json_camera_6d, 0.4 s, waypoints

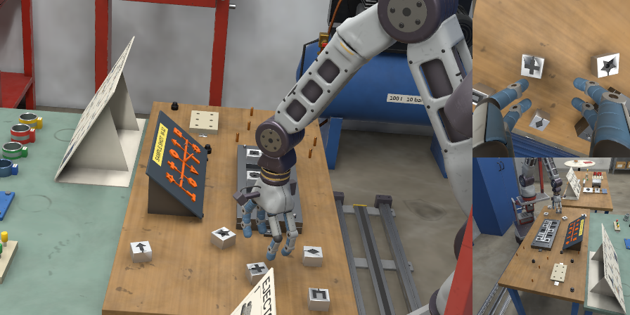R 64 174 1647, -9 88 47, -52 -44 73, 70, tips 19 -43 146, 18 43 147, -18 43 147, -18 -43 146. Base. Camera 967, 8 -88 -46
{"arm": {"position": [0.064, 0.174, 1.647], "rotation": [-0.851, 0.183, -0.493, -0.519, -0.444, 0.731], "gripper": 0.070, "thumb": [0.019, -0.043, 0.146], "index": [0.018, 0.043, 0.147], "middle": [-0.018, 0.043, 0.147], "ring": [-0.018, -0.043, 0.146]}, "base": [0.000, 0.000, 0.000]}

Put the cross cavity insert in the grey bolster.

{"arm": {"position": [0.065, 0.199, 1.612], "rotation": [-0.943, 0.079, -0.322, -0.321, -0.465, 0.825], "gripper": 0.070, "thumb": [0.019, -0.043, 0.146], "index": [0.018, 0.043, 0.147], "middle": [-0.018, 0.042, 0.147], "ring": [-0.018, -0.042, 0.146]}, "base": [0.000, 0.000, 0.000]}
